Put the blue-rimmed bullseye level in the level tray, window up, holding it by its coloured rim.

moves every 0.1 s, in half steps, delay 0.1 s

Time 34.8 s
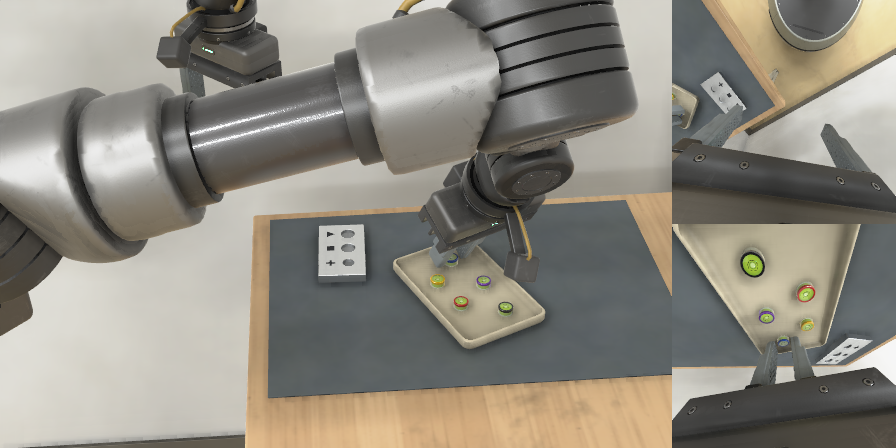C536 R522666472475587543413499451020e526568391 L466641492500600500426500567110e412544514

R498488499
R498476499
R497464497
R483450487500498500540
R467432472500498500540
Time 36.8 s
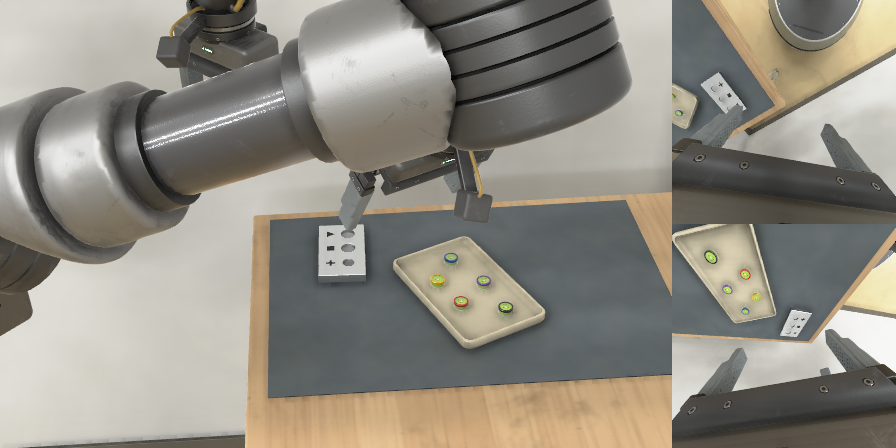C536 R508641460475587543413499450110e519555372 L466641492500600500426500567110e412544514

done
